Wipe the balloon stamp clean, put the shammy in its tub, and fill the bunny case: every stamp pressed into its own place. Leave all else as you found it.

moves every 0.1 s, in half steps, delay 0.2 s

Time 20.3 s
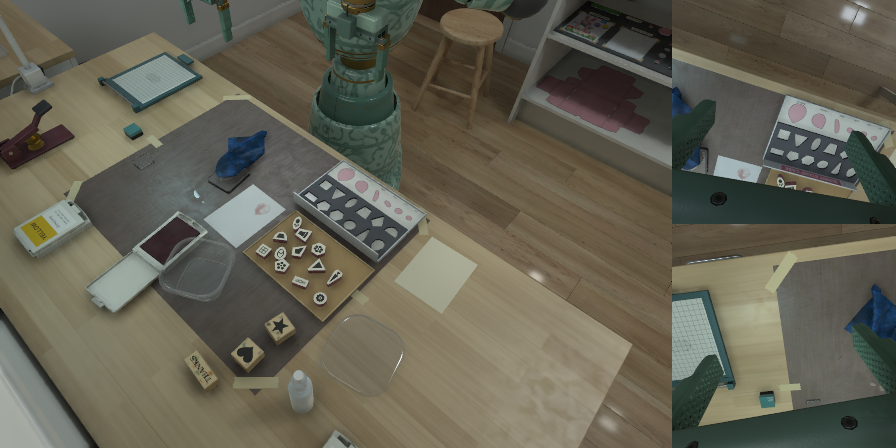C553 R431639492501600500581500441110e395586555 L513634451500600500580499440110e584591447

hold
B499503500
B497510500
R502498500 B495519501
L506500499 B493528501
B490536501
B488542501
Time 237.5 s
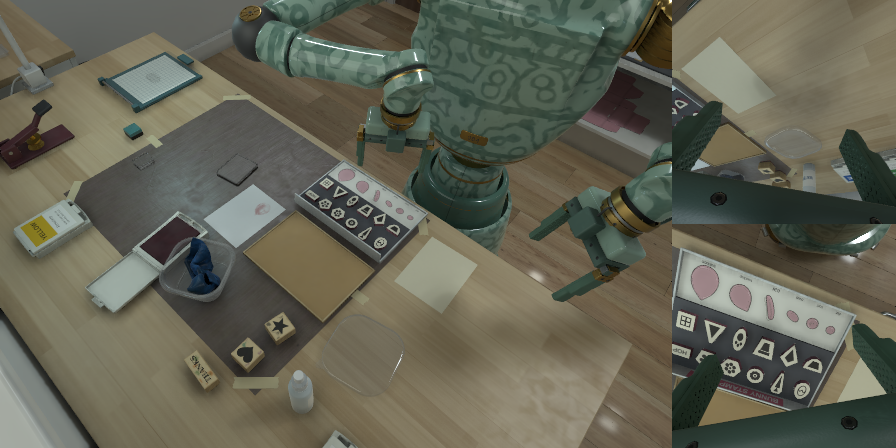C553 R530659408502599510598500480110e467609439 L585647342459591498504500400100e679605353

R475458519509546494500
R484470513507532496500
R491484506504516499500
hold
R500500500500500500500
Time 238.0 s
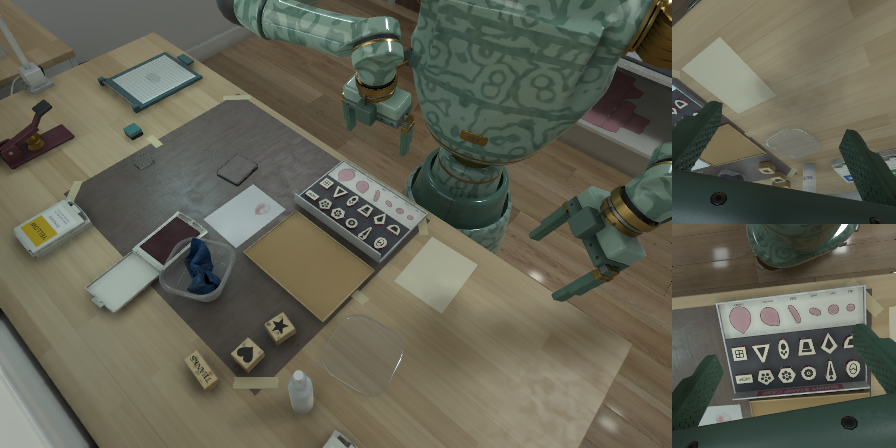C553 R523648413512598516581500441110e460598449 L585647342459591498504500400100e679605353

hold
R500502502500500500460
R500512502498496502460
R504528501495490503460
R508554500491480506460
R510578500488472509460
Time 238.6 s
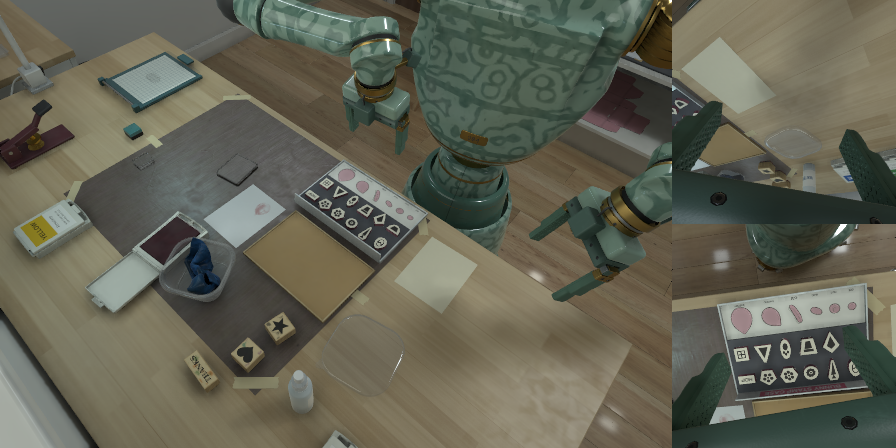C553 R523649413511598515581500441080e460598450 L585647342459591498504500400100e679605353

R512592498484466510473e516580501
R512598498481466508500
R510590500485474505500
R506576501489482504500
R504556499
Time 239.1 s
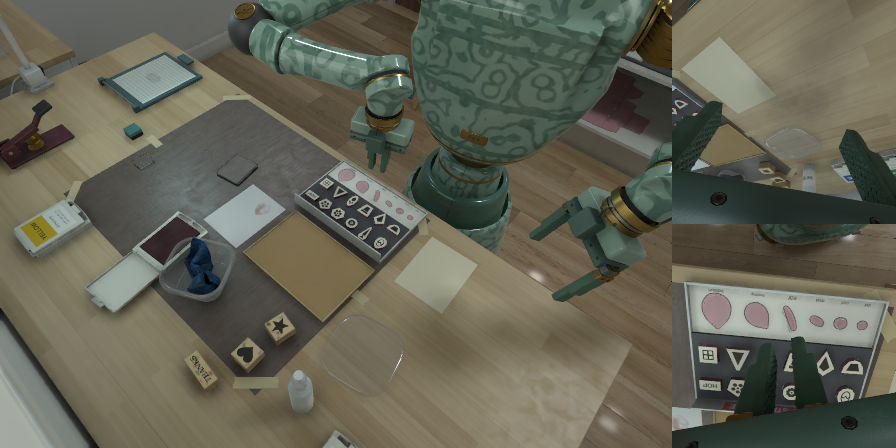C553 R526670413502600505593500464014e464615449 L585647342459591498504500400100e679604354

R502536500
R500516502
R500504502
hold
hold
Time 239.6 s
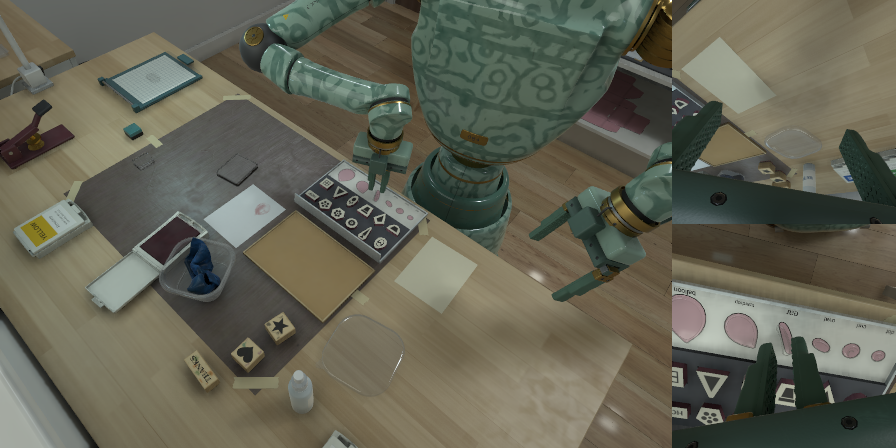C553 R527684413500600500596500471014e466625453 L585647342459591498504500400100e679605354

R500514500
R500526500
R500526500
R500520502
hold
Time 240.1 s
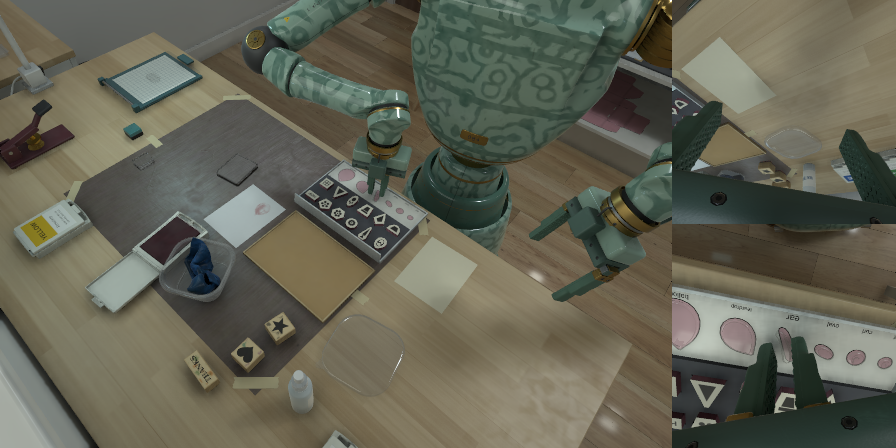C553 R527688413500600500596500471014e467627454 L585647342459591498504500400100e679605354

hold
R500502500500500500493
hold
hold
hold
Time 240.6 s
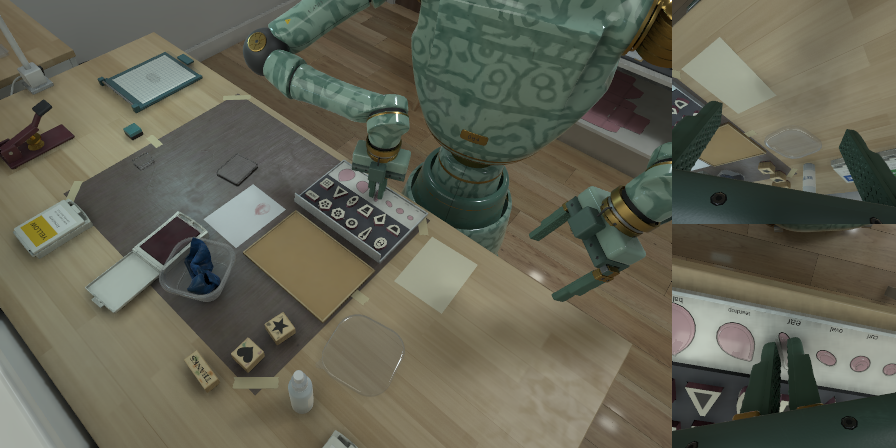C553 R527689413500600500596500471008e468628454 L585647342459591498504500400100e679605354

R500502502500500500497
hold
hold
R500498500
R500494500
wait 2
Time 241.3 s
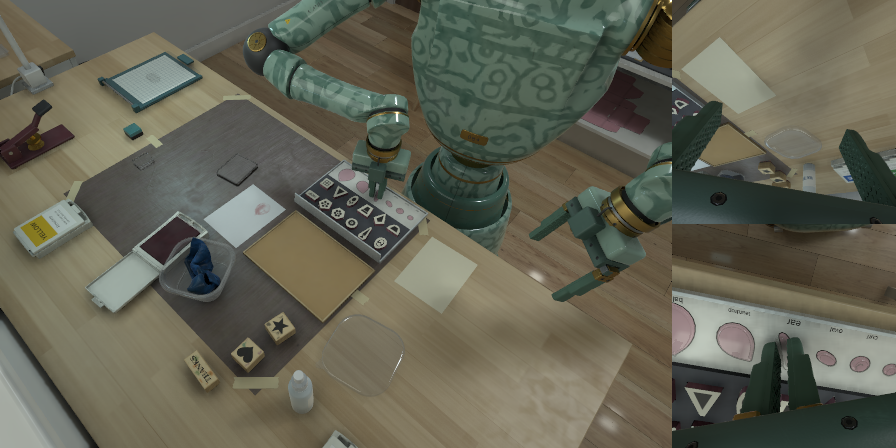C553 R527689413500600500596500471008e468628454 L585647342459591498504500400100e679605354

hold
R502498502
R507500503
R506502501
R502504500
hold
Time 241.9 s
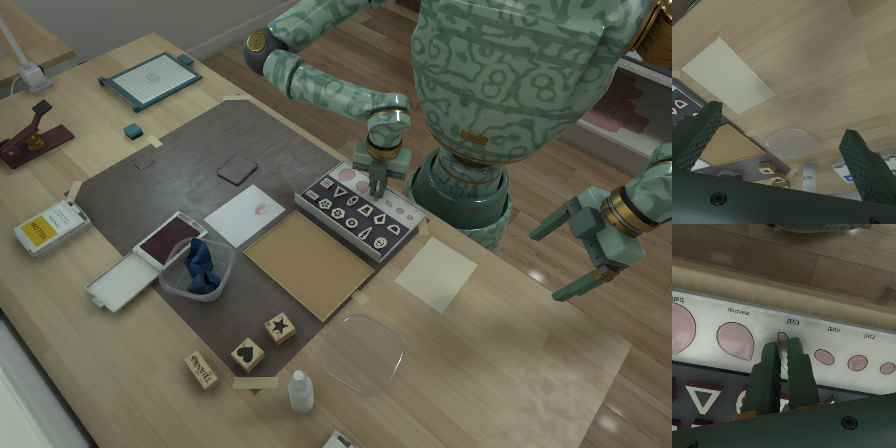C553 R527689413500600500596500471008e468628454 L585647342459591498504500400100e679605354

R500500502
hold
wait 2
R500500500498500500505
hold
R500498502500500500500
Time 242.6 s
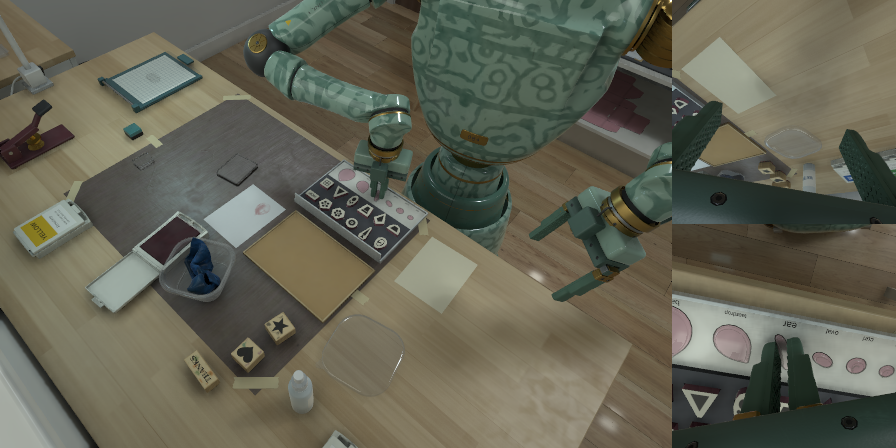C553 R528689413500600500596500471010e468628454 L585647342459591498504500400100e679605354

R500496502
R500492500
R500490500
R500490500
hold
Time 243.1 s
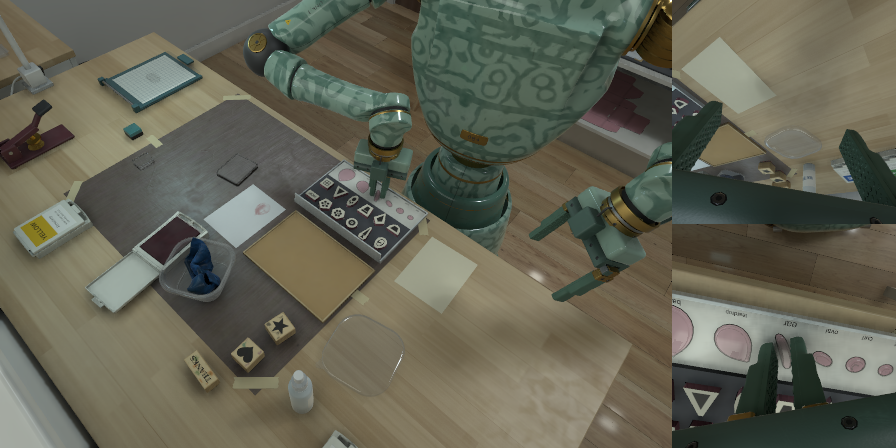C553 R528688413500600500596500471013e468628454 L585647342459591498504500400100e679605354

hold
hold
R500498498500500500487
R499498496
R499500496
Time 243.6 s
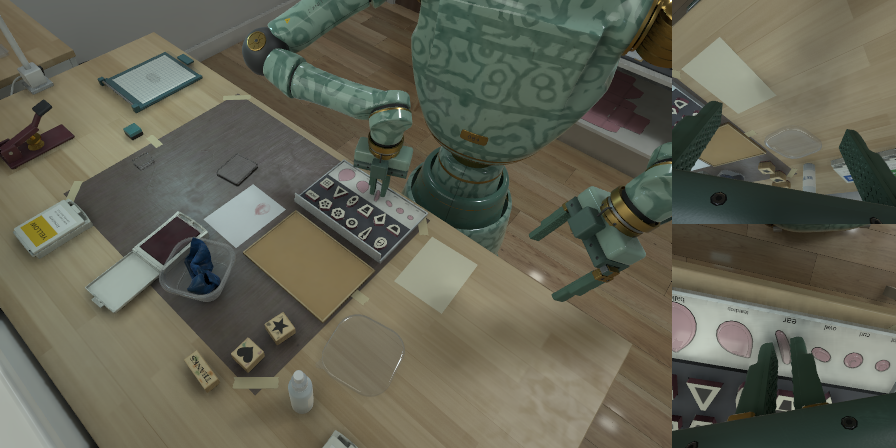C553 R527687413500600500596500471010e467627453 L585647342459591498504500400100e679605354

hold
R500506500
R500510502
R500514502
R500512500
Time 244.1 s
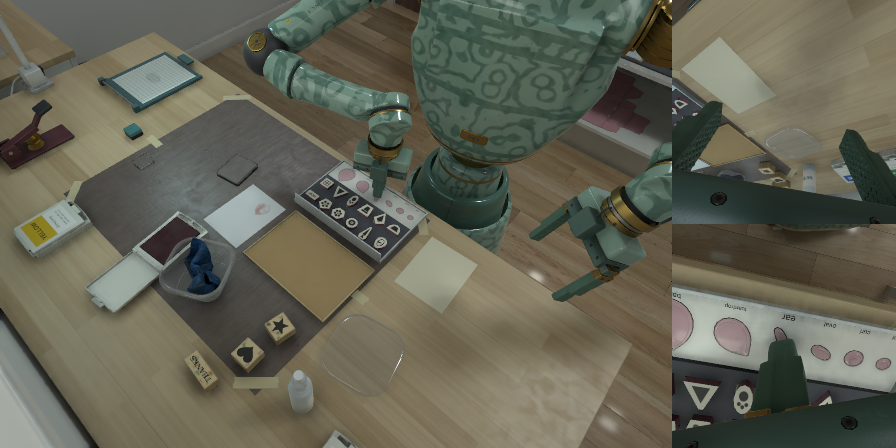C553 R527688412500600500596500471000e468627453 L585647342459591498504500400100e679605354

R500514500
hold
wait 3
R500504502
R500496502
R500492502
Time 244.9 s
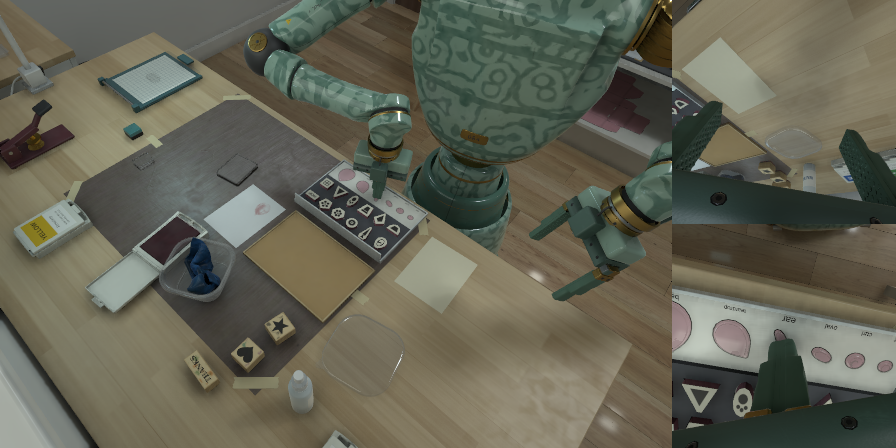C553 R527689412500600500596500471000e468628453 L585647342459591498504500400100e679605354

R500488500
R500492500
hold
hold
hold
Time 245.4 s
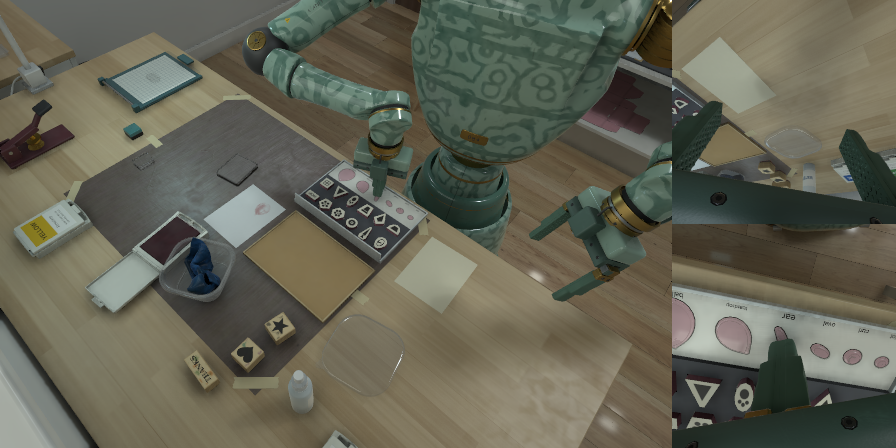C553 R527687412500600500596500471000e467627453 L585647342459591498504500400100e679605354

R501500504500500500514
R502500508
R503502505
R502506502
R500508500
R500510502
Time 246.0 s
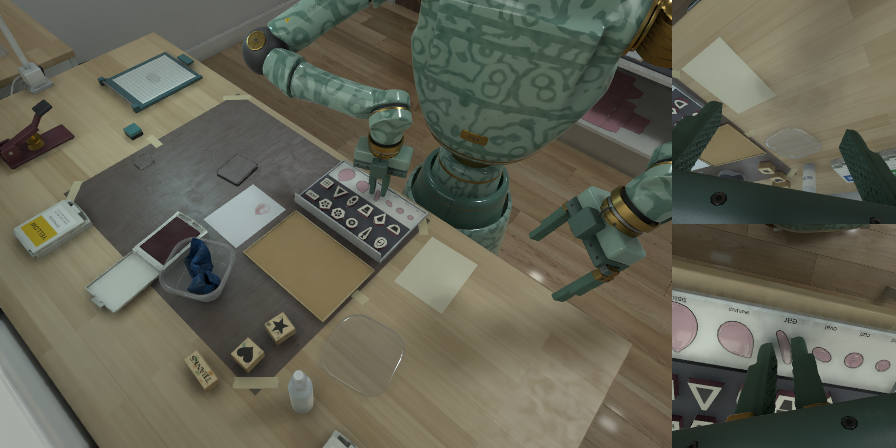C553 R528687413500600500596500471014e467627453 L585647342459591498504500400100e679605354

R498506502
R496502501
R496500501
R496500503
hold
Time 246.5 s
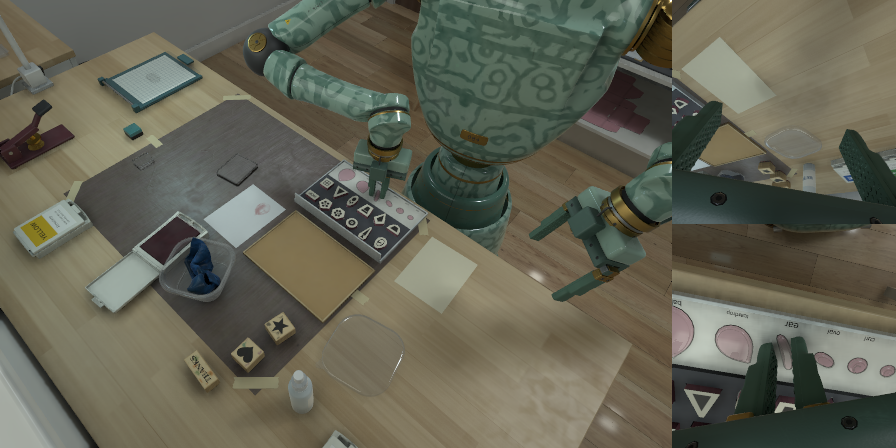C553 R527689414500600500596500471014e468628454 L585647342459591498504500400100e679605354

R500498500
hold
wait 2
R502500500
R504498499
R504492501
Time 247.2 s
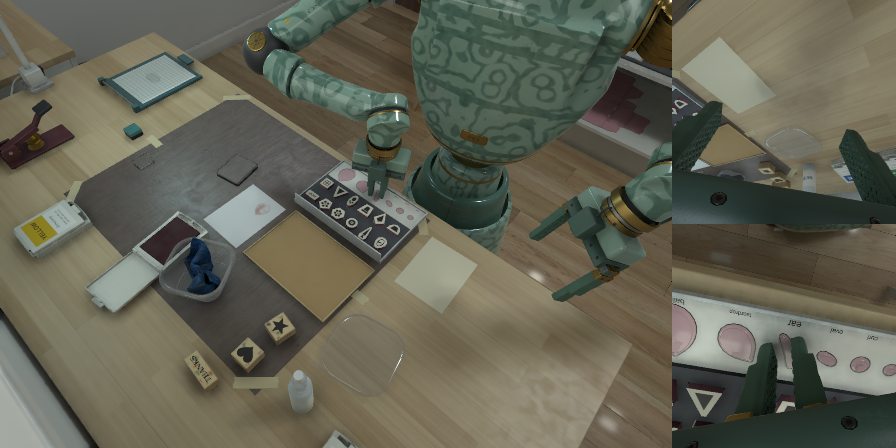C553 R527689414500600500596500471014e467628454 L585647342459591498504500400100e679605354

R502486502
hold
R500496500
hold
hold
